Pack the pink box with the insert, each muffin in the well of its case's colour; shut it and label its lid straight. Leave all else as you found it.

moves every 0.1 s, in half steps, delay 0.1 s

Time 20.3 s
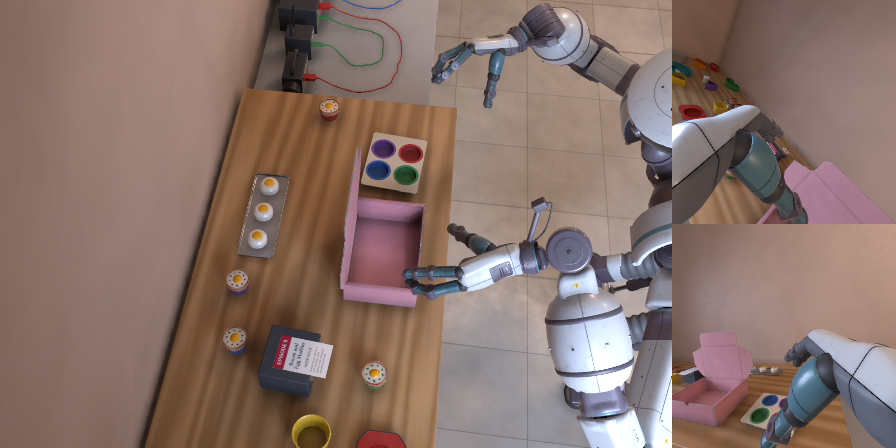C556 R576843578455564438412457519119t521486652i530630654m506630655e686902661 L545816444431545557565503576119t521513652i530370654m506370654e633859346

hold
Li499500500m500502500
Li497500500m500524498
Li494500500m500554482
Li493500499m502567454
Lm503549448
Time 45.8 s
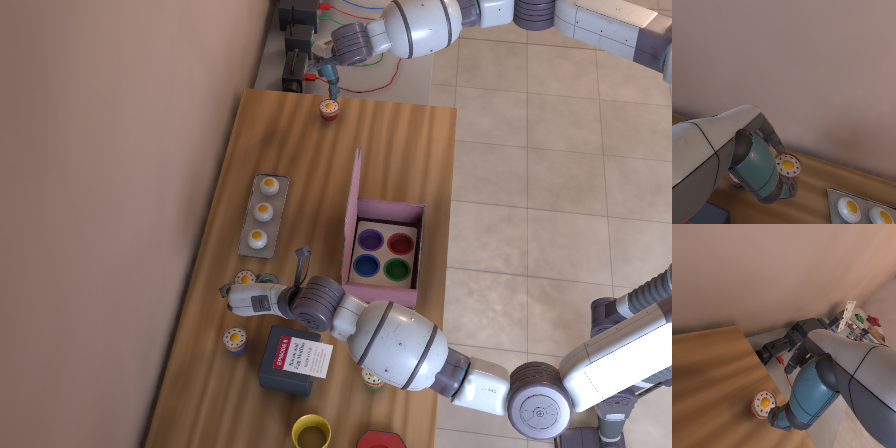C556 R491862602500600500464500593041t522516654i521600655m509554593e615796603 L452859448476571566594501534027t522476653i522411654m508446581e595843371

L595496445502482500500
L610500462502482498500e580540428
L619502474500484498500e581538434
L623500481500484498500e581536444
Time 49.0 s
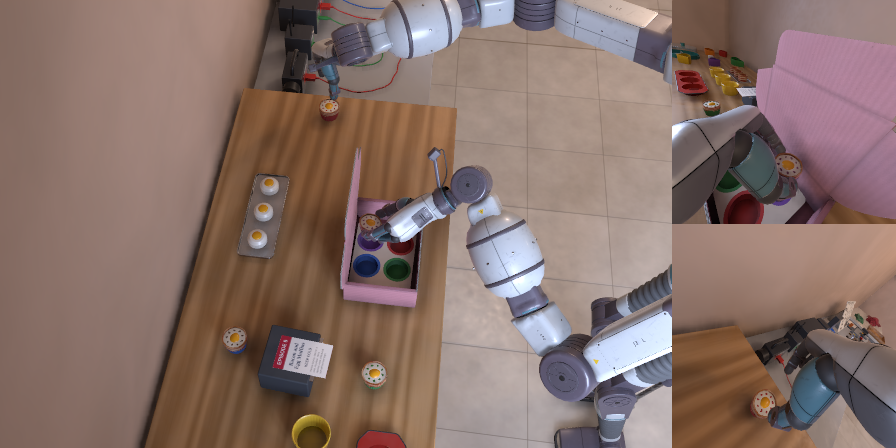C556 R491862603500600500464500593041t522516654i521600655m509554593e615796603 L519872496440571538554500584027t522476653i522411654m508445581e624879409

L502544500e516508493
L502532500e512506495
L500524500e508504498
L500514500
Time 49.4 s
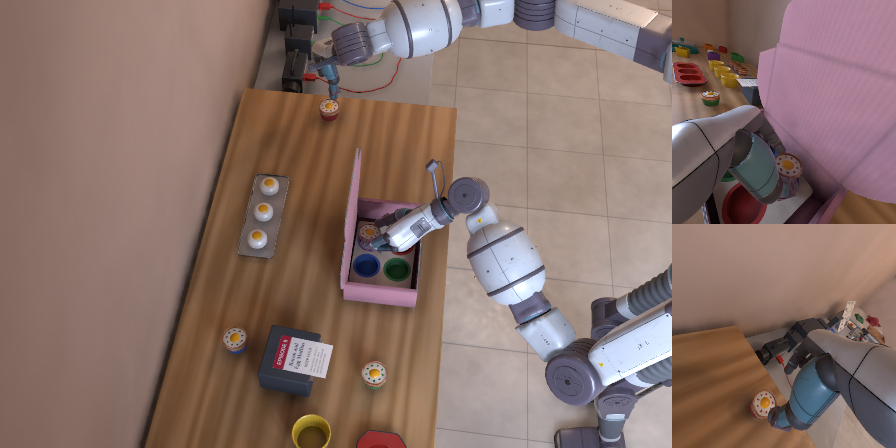C556 R491862603500600500464500593041t522516654i521600655m509554593e615796603 L519880496440571538554500584027t522476653i522411654m508445581e626880408

L500508500
hold
hold
hold
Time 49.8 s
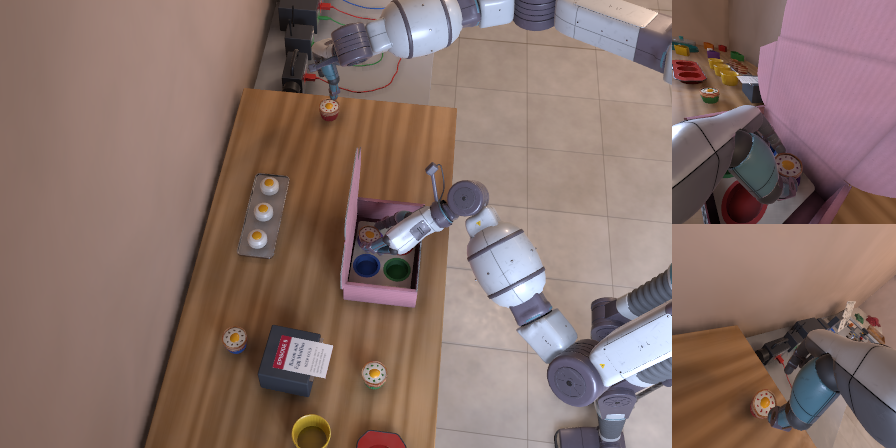C556 R491862603500600500464500593041t522516654i521600655m509554593e615796603 L519882496440571538554500584027t522476653i522411654m508445581e627881408

L500500500t500497500i500502500
Lt499500500i500501500
Lt500501500i500499500
Lt500501500
Lt501501500i500499500
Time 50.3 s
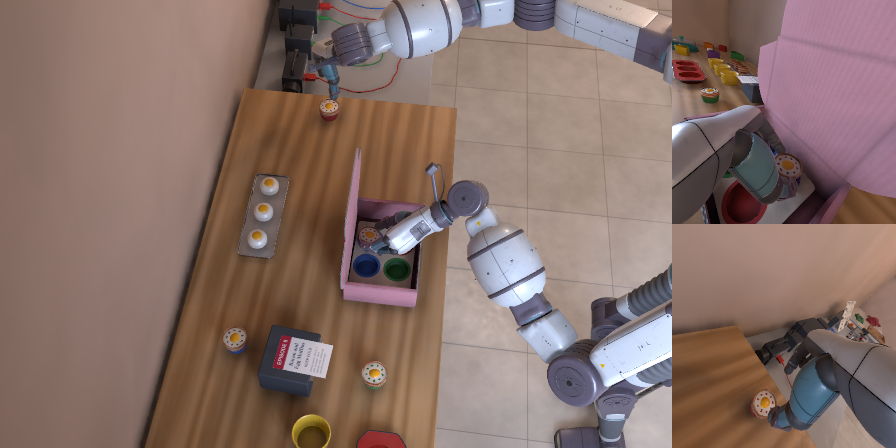C556 R491862603500600500464500593041t522516654i521600655m509554593e615796603 L519882496440571538554500584029t521477653i522410655m508445581e627881408

Lt501502500i500499500
Lt501505500i500495500m500500501
Lt500509500i499491500m500501506
Lt499507500m500501508
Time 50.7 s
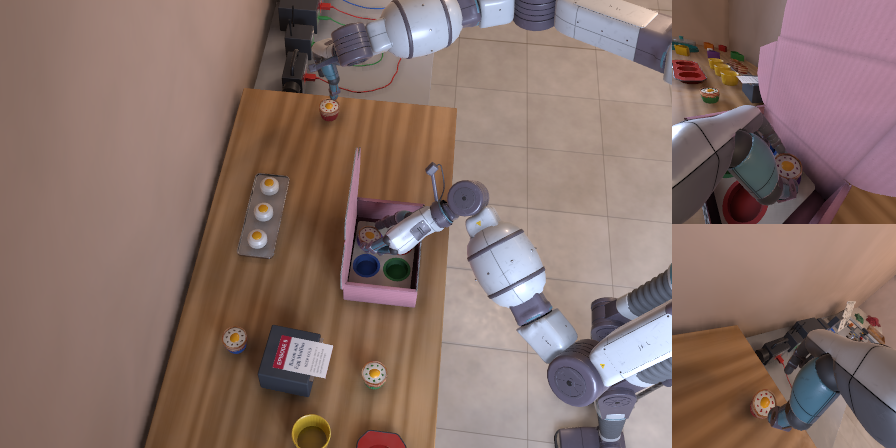C556 R491862603500600500464500593041t522516654i521600655m509554593e615796603 L520882496440571538554500584032t522479653i522408655m508445581e627881408

Lt499503500m500501509
Li500498500m500500506
Lt500499500
L500494500m500499502
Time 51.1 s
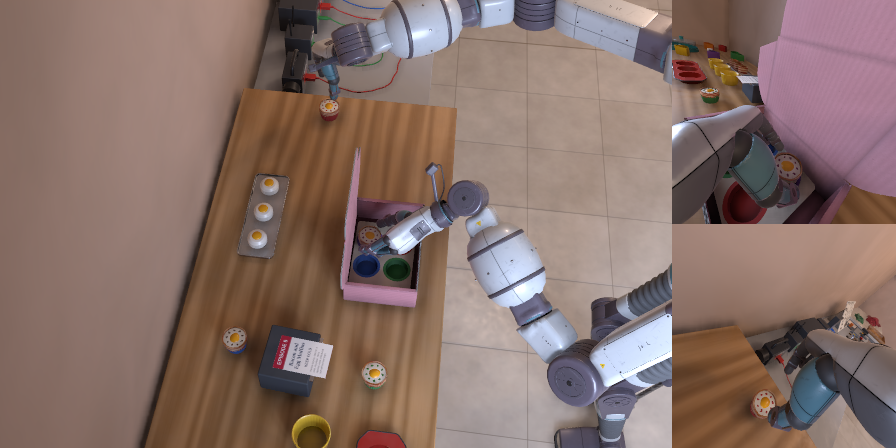C556 R491862603500600500464500593041t522516654i521600655m509554593e615796603 L519882496440571538554500584041t521485653i521401655m508446591e627881408

L500484500
L500460500m500500501
L504436500e478488509
L506414494e470482508
